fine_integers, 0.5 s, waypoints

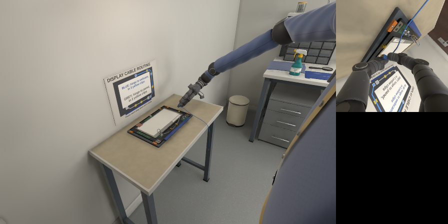R 840 -451 892, 15 87 -48, -65 45 61, 38, tips 0 -20 181, 15 -2 167, -15 84 179. Base. Camera 164 330 1468, 61 -59 -52, -72 -70 -5
84047,-45107,89250,-7296,22345,12393,3844,0,-2002,18052,1517,-241,16694,-1517,8425,17857,0,0,0

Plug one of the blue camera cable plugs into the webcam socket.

87568,-48694,88460,-7900,22661,10726,3717,0,-1991,18065,1517,-337,16695,-1517,8420,17862,0,1,-1
